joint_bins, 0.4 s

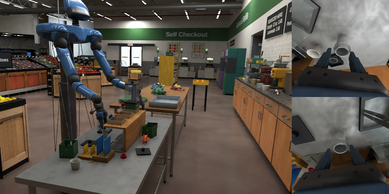R joints 7 27 48 9 -58 -28, 636 -253 94, 30 9 -95, -31 95 0, 57. L joints 10 24 52 8 -60 -25, 625 283 96, 30 -7 -95, 21 98 0, 57. Torso joints 790. Base. Camera 1772 -1485 634, -52 83 -18, 85 53 3

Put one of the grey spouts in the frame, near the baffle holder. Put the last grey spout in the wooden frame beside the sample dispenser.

128 132 118 129 134 127 155 128 132 118 128 134 127 155 128 128 128 128
